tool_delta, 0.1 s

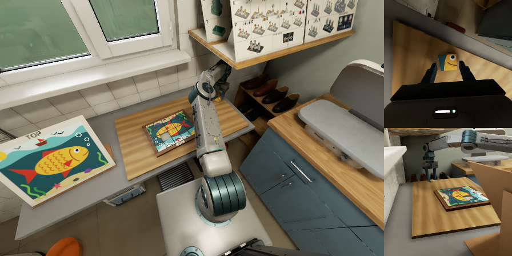R 189 654 794, 0 100 0, 81 0 -58, 55. Camera 1537, 0 79 61, 100 0 0

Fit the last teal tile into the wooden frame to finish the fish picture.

R500500507500500500500
